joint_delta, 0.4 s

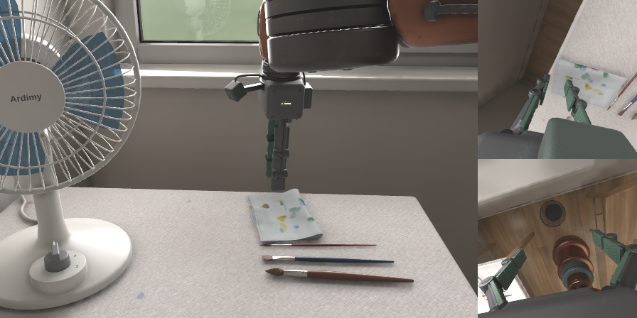R joints 100 32 -67 91 98 -97 80, 605 33 260, 0 0 -100, 0 -100 0, 138. L joints -9 85 4 105 80 -76 -67, 440 655 52, 10 2 -99, -98 -19 -10, 36. Torso joints 331. Camera -321 668 395, 92 7 -38, 7 -100 0

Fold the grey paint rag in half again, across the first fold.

L519479461487476515492501
